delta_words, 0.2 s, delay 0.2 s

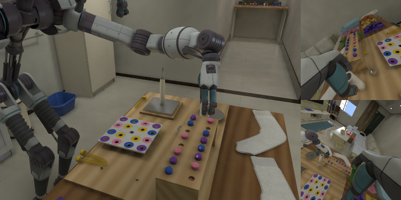R -135 65 672, 0 100 0, 90 0 -44, 119, tips 21 -14 152, 30 130 154, 6 130 155. L 208 437 805, 0 100 -1, 4 1 100, 58, tips 22 -19 153, 30 -97 154, 6 -97 154. Base. Camera 571, 0 45 89, 100 1 0

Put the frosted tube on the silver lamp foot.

R right 0 L down 1 close 10t500495500i500505500m500505500 B500500500
